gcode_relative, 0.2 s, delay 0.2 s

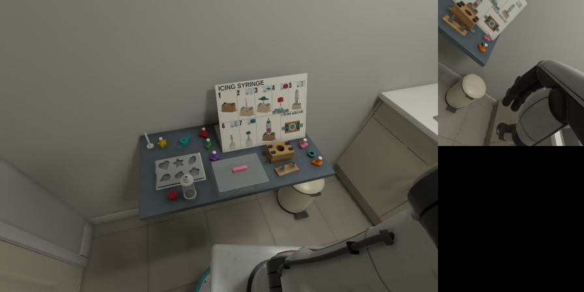R 230 -429 179, 15 -22 -96, 98 13 12, 35, tips 22 34 177, 33 90 178, 9 91 178, -14 57 94, -31 56 85. Base. Head 2 50. Camera 17 157 719, 65 2 -76, 3 -100 0

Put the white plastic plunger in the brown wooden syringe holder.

G91 G1 X45.0 Y18.4 Z-5.9 A-2.0 B-1.4 C0.8 S18.9
M100 (thumb) 0.1 6.0 0.8
M100 (index) 0.0 2.9 0.7
M100 (middle) 1.0 1.1 0.8
M100 (ring) 0.1 -0.1 -0.9
M100 (little) 0.2 0.0 0.7
